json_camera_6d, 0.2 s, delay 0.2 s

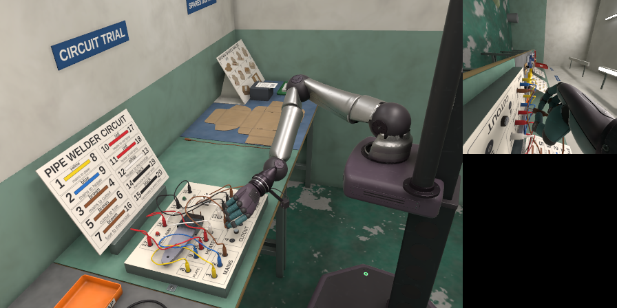R -22 203 1073, -80 58 14, -2 21 -98, 0, tips 18 35 107, 20 55 108, 6 45 63, -10 43 56, -22 41 51. Base. Camera 1591, -7 -86 -50
{"arm": {"position": [-0.022, 0.203, 1.073], "rotation": [0.597, 0.786, 0.160, -0.017, 0.212, -0.977], "gripper": 0.000, "thumb": [0.018, 0.035, 0.107], "index": [0.020, 0.055, 0.108], "middle": [0.006, 0.045, 0.063], "ring": [-0.010, 0.043, 0.056], "little": [-0.022, 0.041, 0.051]}, "base": [0.000, 0.000, 0.000]}

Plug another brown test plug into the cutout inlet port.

{"arm": {"position": [-0.019, 0.210, 1.073], "rotation": [0.623, 0.722, 0.300, 0.072, 0.329, -0.941], "gripper": 0.000, "thumb": [0.019, 0.044, 0.102], "index": [0.020, 0.047, 0.103], "middle": [0.006, 0.045, 0.063], "ring": [-0.010, 0.043, 0.056], "little": [-0.022, 0.041, 0.051]}, "base": [0.000, 0.000, 0.000]}
